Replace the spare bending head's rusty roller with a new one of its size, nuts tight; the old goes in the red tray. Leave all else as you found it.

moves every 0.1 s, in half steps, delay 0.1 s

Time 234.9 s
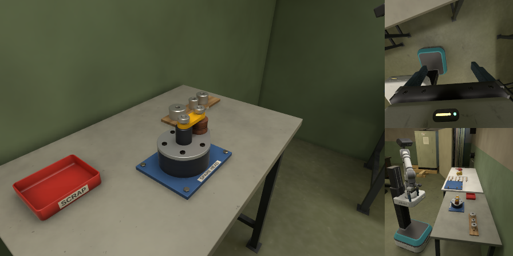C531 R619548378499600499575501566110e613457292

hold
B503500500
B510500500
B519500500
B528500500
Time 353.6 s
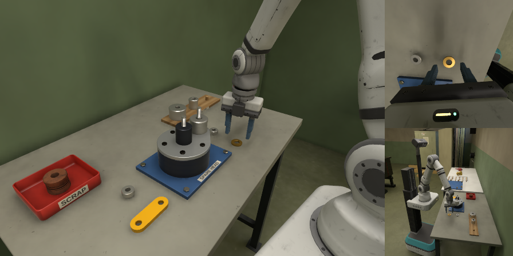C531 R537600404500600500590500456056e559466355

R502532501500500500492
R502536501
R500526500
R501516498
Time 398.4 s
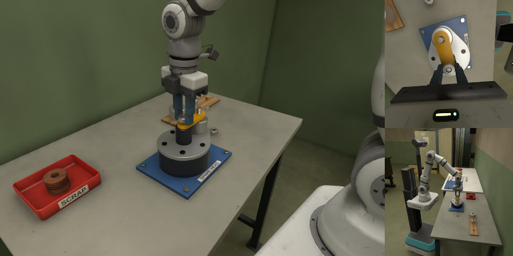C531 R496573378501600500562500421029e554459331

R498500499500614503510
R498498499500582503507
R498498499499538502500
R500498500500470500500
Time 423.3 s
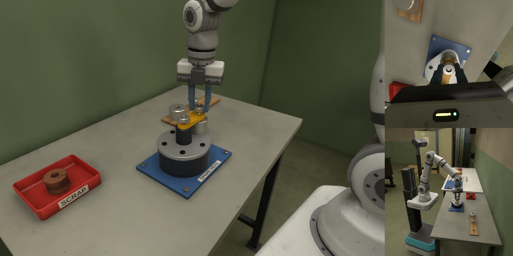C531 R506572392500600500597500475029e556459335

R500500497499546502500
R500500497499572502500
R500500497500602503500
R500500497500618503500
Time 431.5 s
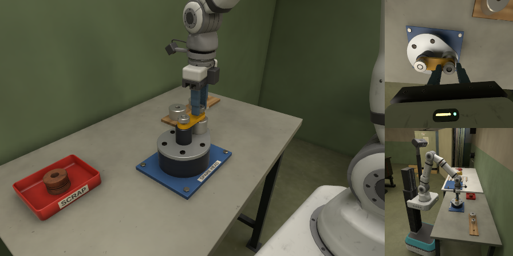C531 R506572391500600500534500594036e556460335

R500500500501376498500
R501500498501376498500
R500500500500376497500
R500500500500376497500
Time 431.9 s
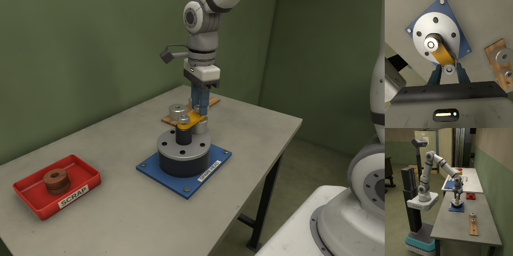C531 R506572391500600500448500585036e556459335

R500500500501376498500
R500498500500376500500
R502498501500378500500
R500500500500386500489
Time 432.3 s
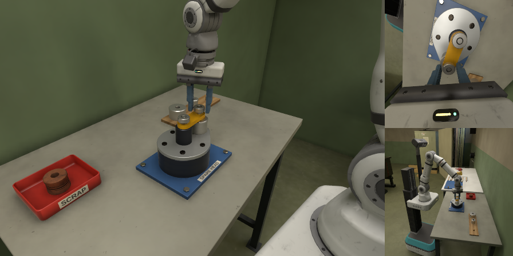C531 R506572391500600500401500512036e556459335

R501500498500426500500
R500500500500470500500
hold
hold
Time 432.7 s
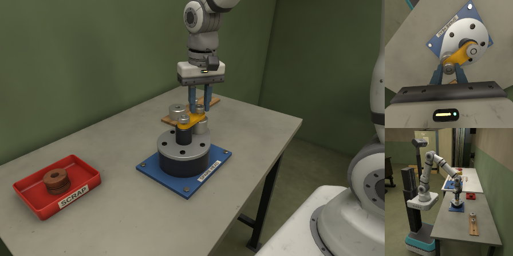C531 R506572391500600500405500468029e556459335

R500500500500502500496
hold
hold
R500500500500548500500
R500500500500598500500
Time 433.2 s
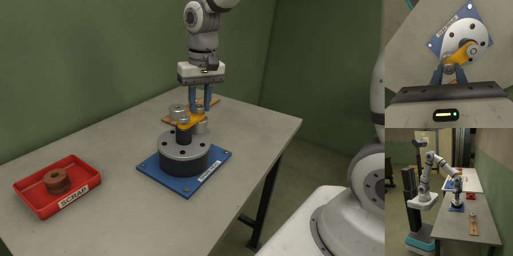C531 R506572391500600500405500469029e556459335

R500500500500620500500
R500500500500620500500
R500500500499622502500
R502500501500622503500
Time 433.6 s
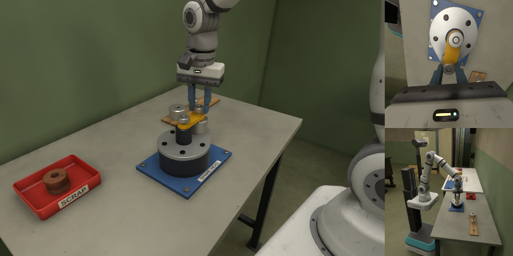C531 R506572391500600500410500544029e556460335

R502500501502622501500
R503500500500622500500
R503500500499622502500
R503500500499622502500
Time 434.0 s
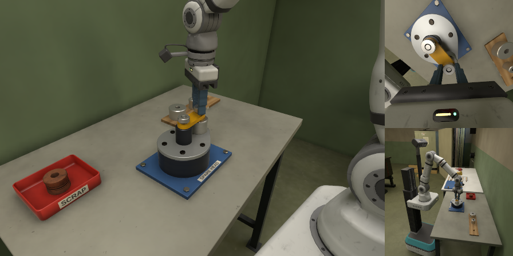C531 R506572391500600500477500597029e556460335

R501500498500622500500
R501500498500622500500
R501500498499622502500
R502500497499622502500
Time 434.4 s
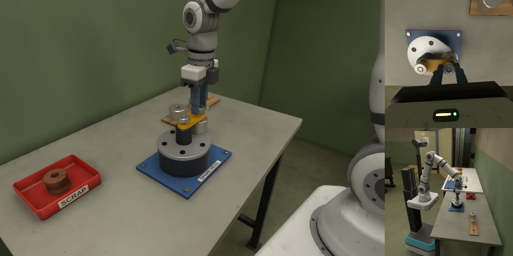C531 R506572392500600500561500580029e556460335

R502500497499622502500
R502500497499622502500
R500500497499622502500
R500500497499622502500
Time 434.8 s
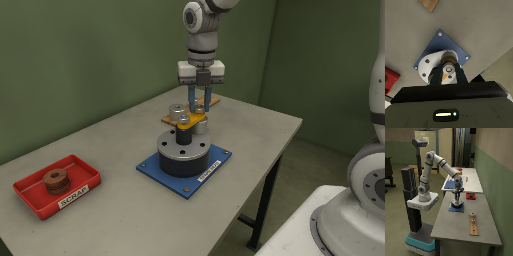C531 R506572392500600500600500504029e556460335

R500500497499622502500
R500500497500622503500
R500500497500622503500
R500500497500622503500
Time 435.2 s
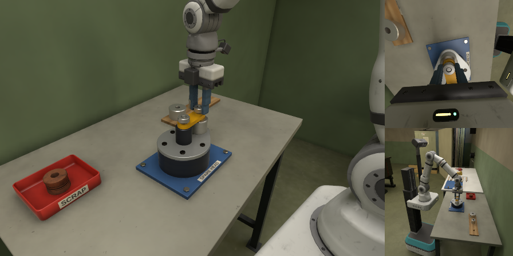C531 R506573392500600500566500425029e556460336

R500500497499622502500
R498500499499616502510
R498500499500582500507
R498500499500536500500
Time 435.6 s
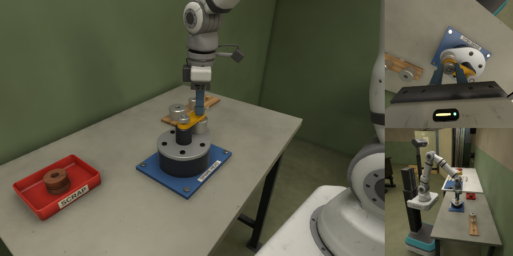C531 R506573391500600500486500401029e556460336

R498500499500468500500
R500500500500412500500
R500500500500382500500
R500500500500376500500
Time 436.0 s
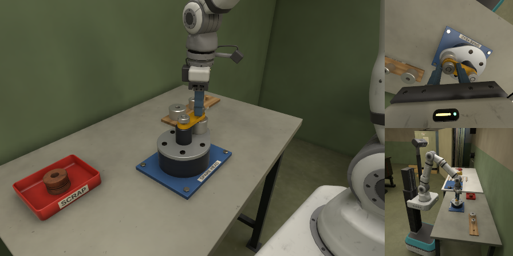C531 R506573391500600500499500400036e556460336

R502498501501376498500
R502498501501376498500
R500500500500376500500
R500500500498376499500
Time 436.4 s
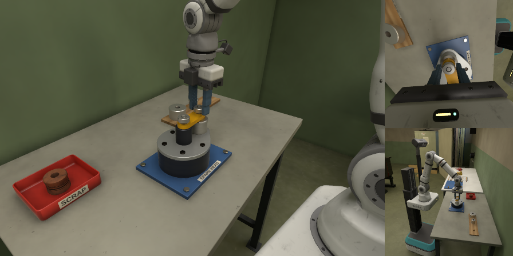C531 R506573391500600501578500437036e556460335

R500500500500376497500
R498500499501376498500
R501500498501376498500
R501500498500376500500
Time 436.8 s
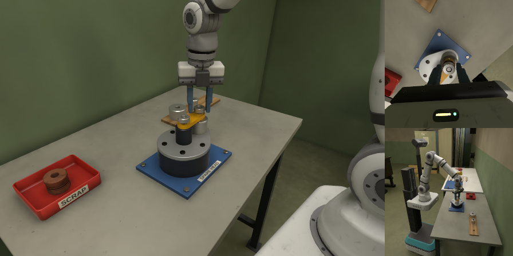C531 R506573391500600500598500521036e556460335

R500500500498376499500
R499500502500376497500
R500498500501376498500
R501498498501376498500
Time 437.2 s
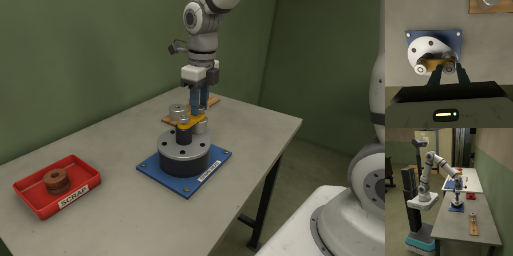C531 R506573391500600500544500590036e556460336

R500500500500376500500
R500500500500376500500
R500500500501378498500
R500498500501378498500
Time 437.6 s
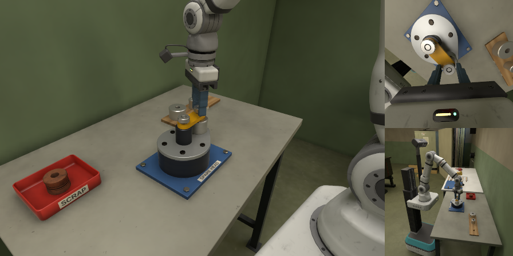C531 R506573391500600500457500590036e556460335

R500500500501376498500
R502500501501376498500
R500500500500376500500
R500500500498384499483
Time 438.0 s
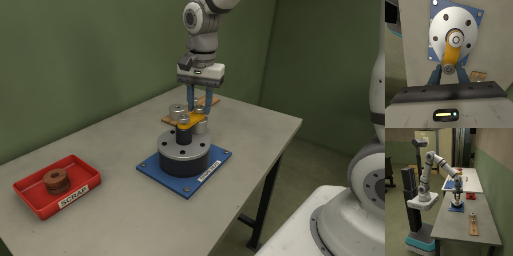C531 R506573391500600500403500524036e556460335

R500500500500426497500
R500500500500472500500
hold
hold
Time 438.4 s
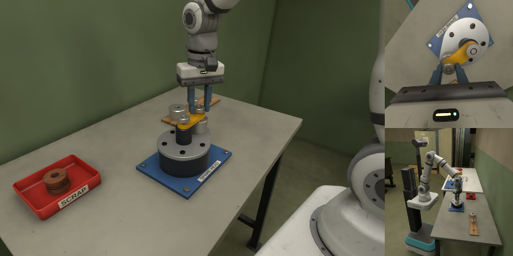C531 R506573391500600500405500469029e556460336

R500500500500500500500
hold
hold
R500500500500546500500
R500500500500590500500
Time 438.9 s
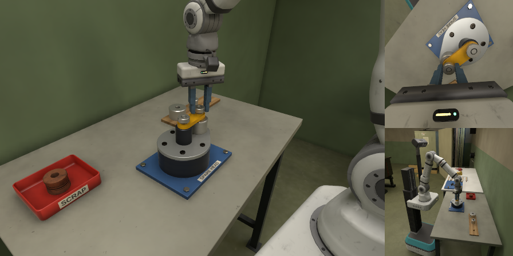C531 R506573391500600500404500471029e556460336

R500500500500610500500
R500500500502612501500
R500500500502612501500
R500500500500612503500
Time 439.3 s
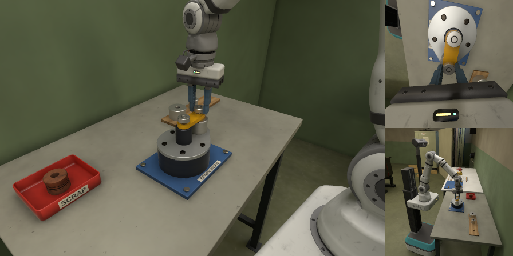C531 R506573391501600500412500548029e556460336

R500500500500612503500
R501500498500612503500
R501500498500612503500
R501500498500612503500
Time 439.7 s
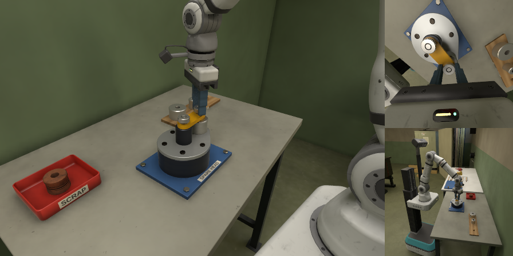C531 R506573391500600500474500597029e556460336

R501500498502612501500
R501500498502614501500
R501500498502614501500
R501500498502612501500
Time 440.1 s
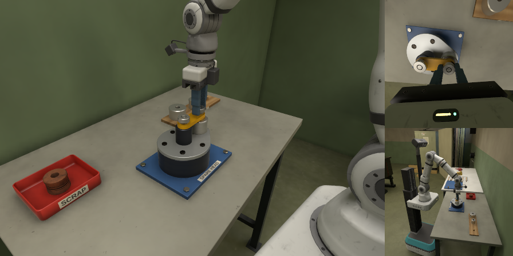C531 R506573391500600500553500585029e556460336

R501500498499612502500
R501500498499612502500
R501500498499612502500
R500500497500612503500
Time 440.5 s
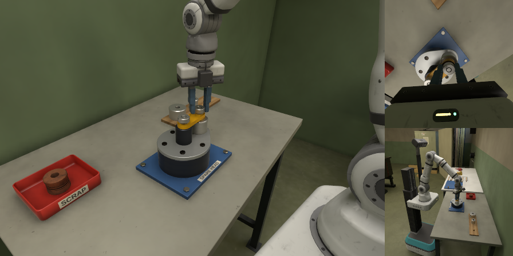C531 R506573392501600500598499520029e556460336

R500500497500612503500
R500500497500612503500
R500500497500612503500
R500500497500610503500
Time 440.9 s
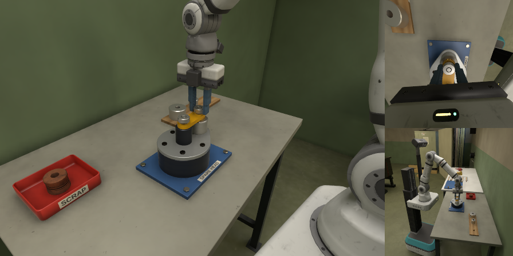C531 R506573392501600500582499443029e556460336

R500500497500600503500
R500500497500588503500
R498500499500574503500
R498500499500560503500
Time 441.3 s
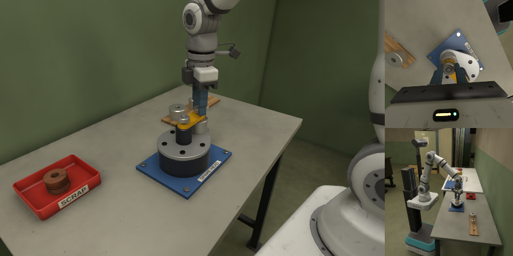C531 R506573391501600500528499404029e556460336

R498500499502546501500
R501500498502534501500
R501500498500520500500
R501498498500510500500
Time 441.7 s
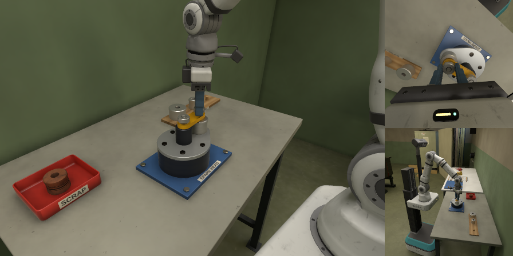C531 R506573391500600500499500400029e556460336

hold
hold
R501498498500500500531
hold
hold
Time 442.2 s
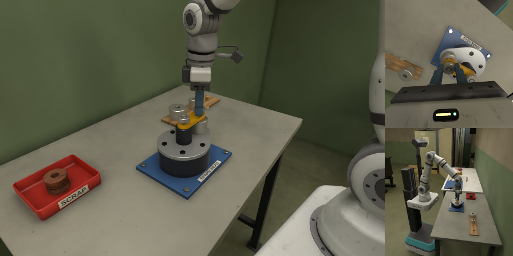C531 R506573391500600500497500400029e556460336

hold
R500500500
hold
hold
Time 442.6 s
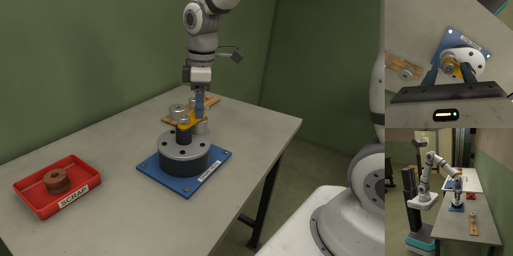C531 R506573391500600500497500400060e556460335

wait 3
R500496500
R500480500
R500460500
R504438498
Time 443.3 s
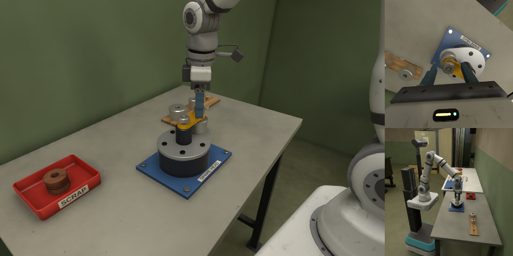C531 R506572391500600500497500400060e556459335

R508424496
R518420488
R531422478
R546430466
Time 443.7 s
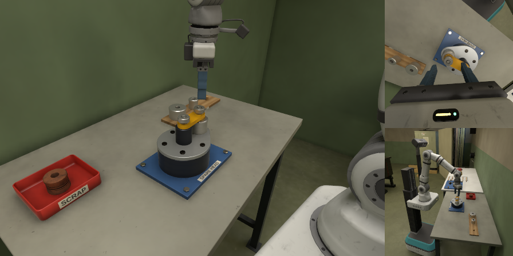C531 R508557390500600500497500400060e563457328

R556440459
R548458463
R536474474
R518488488
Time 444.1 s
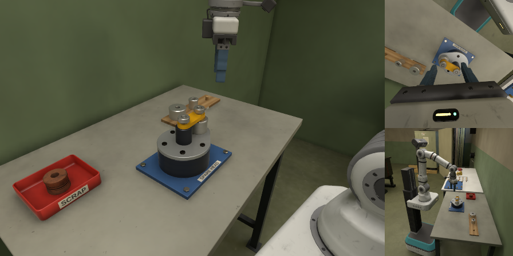C531 R518544383500600500497500400060e574455316

R506496495
hold
hold
hold
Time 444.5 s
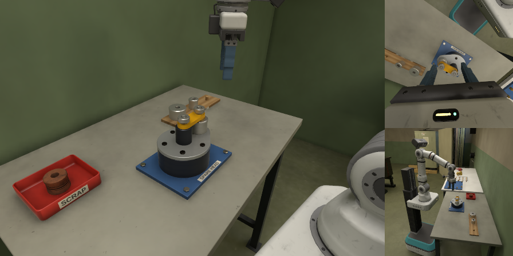C531 R520543381500600500497500400060e576455313

hold
hold
hold
hold
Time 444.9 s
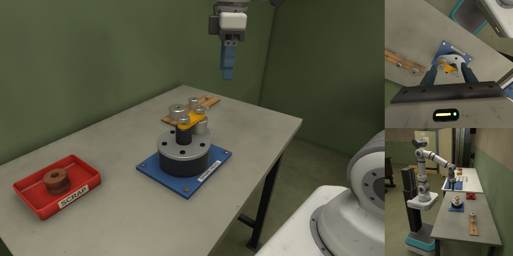C531 R520543381500600500497500400060e576455313

hold
hold
hold
hold
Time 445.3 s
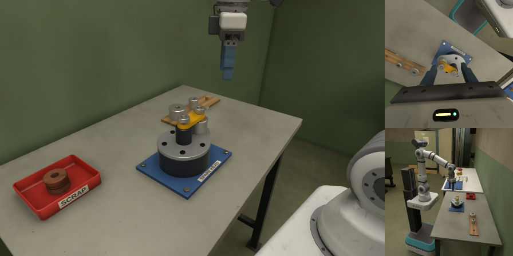C531 R520543381500600500497500400060e576455313

done
